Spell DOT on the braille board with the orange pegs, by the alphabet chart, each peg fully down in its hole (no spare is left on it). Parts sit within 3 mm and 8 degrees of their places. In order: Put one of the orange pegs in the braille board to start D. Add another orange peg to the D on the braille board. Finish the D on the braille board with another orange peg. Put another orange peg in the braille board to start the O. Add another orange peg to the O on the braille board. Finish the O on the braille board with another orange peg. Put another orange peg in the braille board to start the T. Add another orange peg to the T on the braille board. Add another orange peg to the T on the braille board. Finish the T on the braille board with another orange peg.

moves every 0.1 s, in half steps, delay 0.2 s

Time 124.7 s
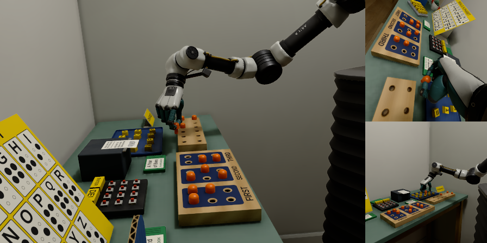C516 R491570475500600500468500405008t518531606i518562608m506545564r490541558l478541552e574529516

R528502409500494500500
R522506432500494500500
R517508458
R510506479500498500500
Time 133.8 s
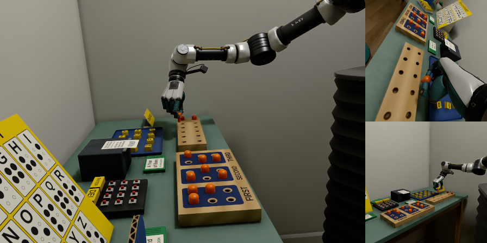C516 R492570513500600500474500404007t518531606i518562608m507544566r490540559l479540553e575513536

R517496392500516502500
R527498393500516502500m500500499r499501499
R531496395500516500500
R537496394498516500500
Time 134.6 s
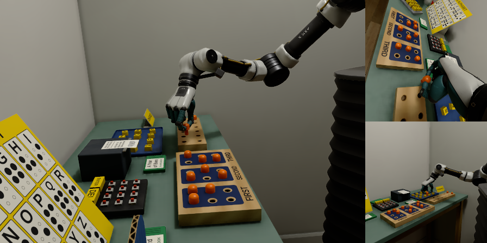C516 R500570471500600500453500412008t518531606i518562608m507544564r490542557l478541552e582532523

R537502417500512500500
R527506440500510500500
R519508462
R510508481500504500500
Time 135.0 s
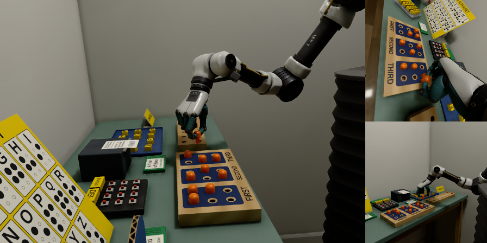C516 R507570453500600500445500417008t518531606i518562608m507544564r490542557l478541552e588543507

hold
hold
hold
hold
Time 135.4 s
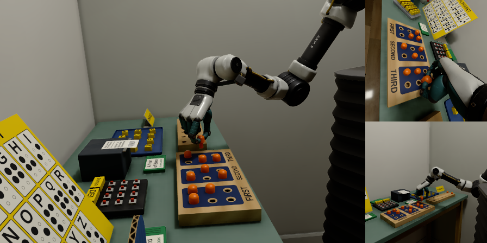C516 R509572449500600500442500418008t518531606i518562608m507544564r490542557l478541552e590546500

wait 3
R500498500
hold
hold
R502498498
hold
hold
R502506498
R502516498
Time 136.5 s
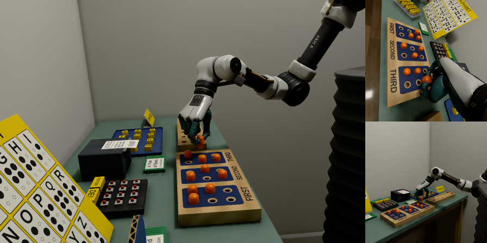C516 R508572449500600500442500418008t518531606i518562608m507544564r490542557l478541552e590546500

R502524498
R502524498
R504520498
R504516500500500502500
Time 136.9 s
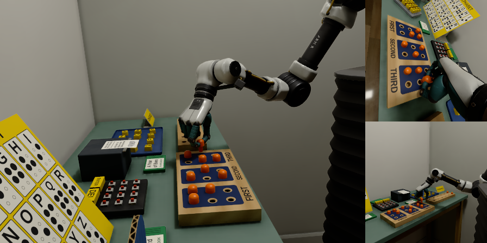C516 R508576449500600500442500418008t518531606i518562608m507544564r490542557l478541552e591547500

R502508500
hold
hold
hold
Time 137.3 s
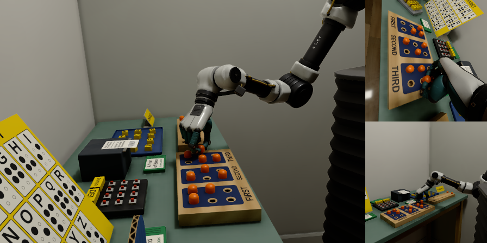C516 R508580449500600500442500418008t518531606i518562608m507544564r490542557l478541552e593547499

R502506500
R502514500
R504516500
R502512500
hold
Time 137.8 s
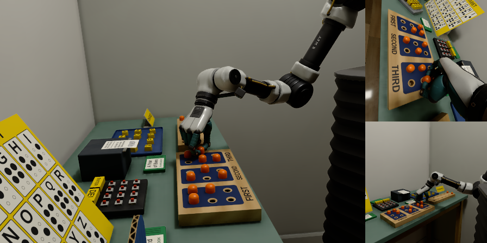C516 R508581449500600500442500418008t518531606i518562608m507544564r490542557l478541552e593547499

R502500498
hold
hold
hold
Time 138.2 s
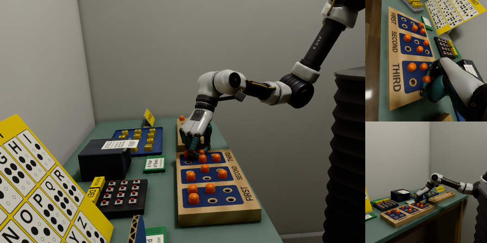C516 R508583449500600500442500418008t518531606i518562608m507544564r490542557l478541552e593548499

Rt500501500i500497499
R502496500t500501500i500499500
R502494500t500498500i500502500
R502494500t500495501i500504500
R502488498t499490501i499511499m500499503r500500502l500500502
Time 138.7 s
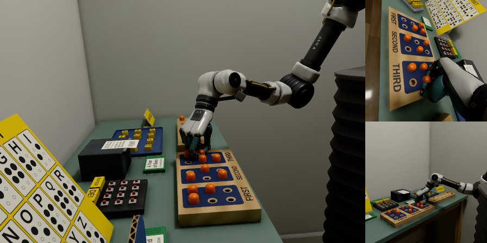C516 R508583449500600500442500418008t518530607i518563608m507544564r490542557l478541552e593548499

R502480498t497485506i497520506m500499506l500499504
R502466498t497486506i498515506m500500506r501497504
R500454500m500500506r501497504l501498504
R494440504i500501501
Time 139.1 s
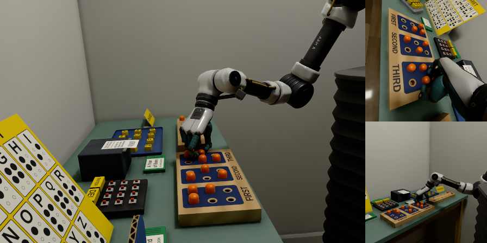C516 R508581449500600500442500418024t517520609i516575610m507543567r490542559l478541554e593548499

R485430509m500500503r500500502l501499503
R466422523r500500502
R447420537
R437426543r500501501
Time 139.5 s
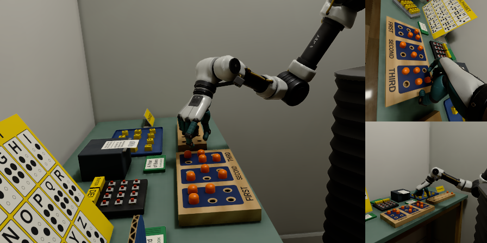C516 R507571450500600500442500418037t515511613i515583614m507543573r491539563l479539558e589545501

R441436539
R458456528r499501501
R475470516
R493484507
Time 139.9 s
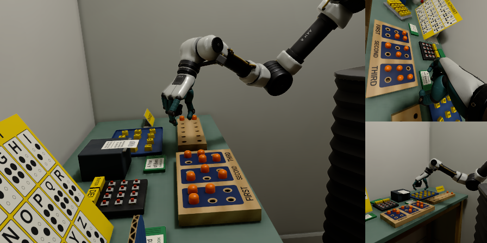C516 R495557458500600500442500418037t515511613i515583614m507544574r491540565l479539559e577536506

R500492502
hold
hold
hold
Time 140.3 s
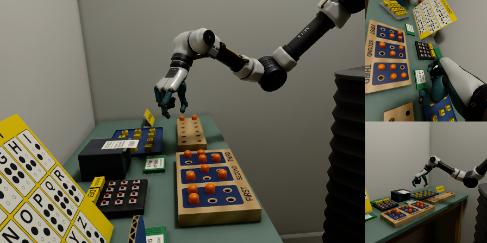C516 R492553460500600500442500418037t515511613i515583614m507544574r490540566l479539560e574533507

hold
hold
hold
hold
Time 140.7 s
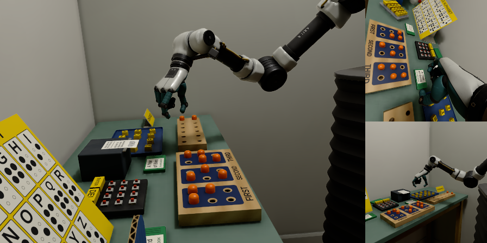C516 R492553460500600500442500418037t515511613i515583614m507544574r490540566l479539560e574533507

hold
hold
hold
hold
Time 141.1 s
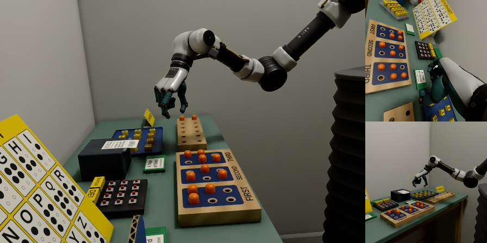C516 R492553460500600500442500418037t515511613i515583614m507544574r490540566l479539560e574533507

done
